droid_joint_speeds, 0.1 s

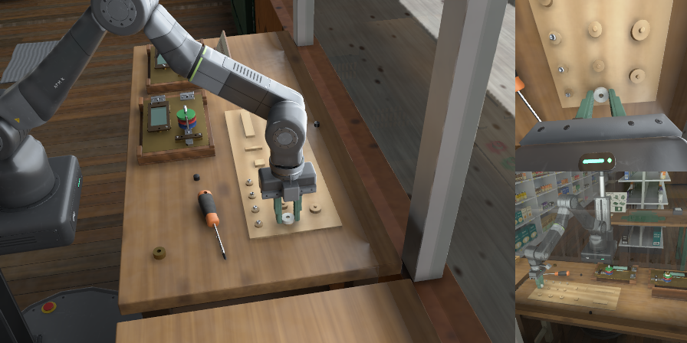R joints 15 58 62 0 60 -105, 648 -225 21, 0 1 -100, 100 -1 0, 27. Torso joints 503. Base. Camera 480 -1080 815, 10 79 -61, 99 -16 -4

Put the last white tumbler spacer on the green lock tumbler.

[0.01, -0.07, -0.02, 0.00, 0.09, -0.01, 0.81, 0.001, 0.000, 0.000, 0.00]
